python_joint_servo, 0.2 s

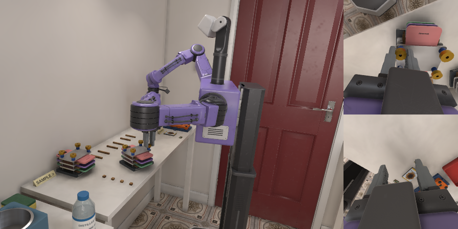R joints 160 41 20 127 -35 -70 26, 402 -240 167, 0 0 -100, 61 -79 0, 60. L joints 94 44 83 131 -58 -103 -105, 347 97 104, 0 0 -100, 70 72 0, 23. Torso joints 733. Base. Camera 123 1192 566, 11 -96 -27, -99 -13 6
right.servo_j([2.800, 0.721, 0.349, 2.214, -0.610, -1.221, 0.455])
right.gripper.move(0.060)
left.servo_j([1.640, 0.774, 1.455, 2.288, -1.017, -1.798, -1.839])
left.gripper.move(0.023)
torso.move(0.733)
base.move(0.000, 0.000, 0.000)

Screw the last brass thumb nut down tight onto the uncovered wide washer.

right.servo_j([2.797, 0.721, 0.348, 2.215, -0.615, -1.216, 0.456])
left.servo_j([1.556, 0.778, 1.526, 2.288, -1.023, -1.866, -2.353])
left.gripper.move(0.015)
torso.move(0.734)
